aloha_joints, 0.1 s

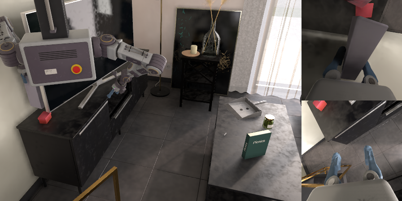R joints 111 124 22 138 32 17 44, 179 -240 863, 38 45 -81, 67 -74 -10, 58. L joints 113 16 9 82 17 -29 33, 448 286 893, 1 0 -100, -80 61 -1, 29. Torso joints 545. Base. Camera -1206 -142 1648, 83 -20 -52, -24 -97 -1
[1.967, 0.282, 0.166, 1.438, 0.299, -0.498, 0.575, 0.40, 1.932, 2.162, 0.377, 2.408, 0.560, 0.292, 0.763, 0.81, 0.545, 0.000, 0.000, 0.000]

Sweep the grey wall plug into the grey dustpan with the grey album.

[2.066, 0.377, 0.120, 1.623, 0.314, -0.405, 0.592, 0.00, 2.028, 2.203, 0.200, 2.354, 0.485, 0.291, 0.615, 0.81, 0.545, 0.000, 0.000, 0.000]
